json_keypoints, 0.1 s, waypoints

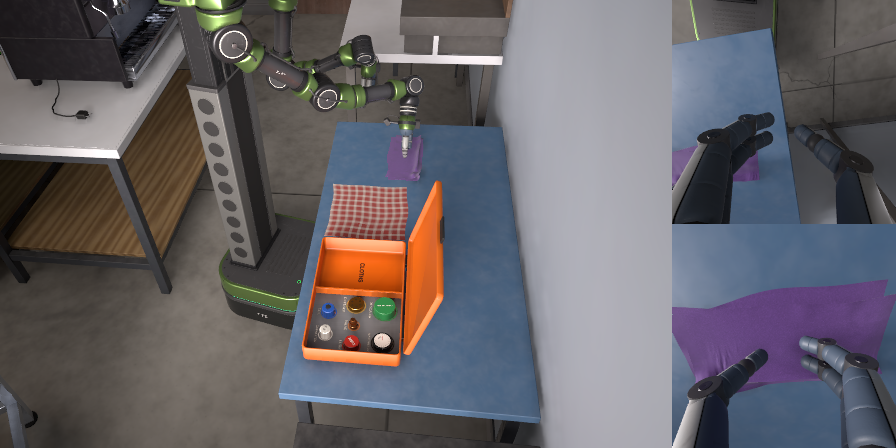R 529 133 34, 0 0 -100, -16 99 0, 35, tips 0 -26 146, 12 25 147, -12 26 147. L 333 313 132, 0 0 -100, 2 100 0, 22, tips 0 20 146, 12 -19 147, -12 -19 146. Base. Camera 916 -1532 1334, -27 66 -70, 94 34 -5
{"right": {"points": [529.7, 132.5, 154.0, 533.6, 105.6, 33.9, 524.8, 159.8, 34.1], "thumb": [0.0, -26.4, 145.7], "index": [11.5, 25.3, 147.0], "middle": [-11.5, 25.8, 146.5]}, "left": {"points": [332.7, 312.9, 252.1, 333.5, 334.2, 132.1, 332.9, 292.0, 132.1], "thumb": [0.0, 20.3, 145.7], "index": [11.5, -18.9, 146.8], "middle": [-11.5, -19.0, 146.4]}, "base": [0.0, 0.0, 0.000]}

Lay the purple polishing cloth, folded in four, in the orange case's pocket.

{"right": {"points": [528.8, 132.6, 134.5, 532.8, 105.9, 14.4, 524.4, 160.5, 14.7], "thumb": [0.0, -26.7, 145.7], "index": [11.5, 25.8, 146.9], "middle": [-11.5, 26.2, 146.5]}, "left": {"points": [332.6, 312.9, 252.6, 333.4, 334.7, 132.6, 332.8, 291.4, 132.5], "thumb": [0.0, 20.9, 145.4], "index": [11.5, -19.5, 146.8], "middle": [-11.5, -19.4, 146.4]}, "base": [-0.3, 0.3, 0.000]}
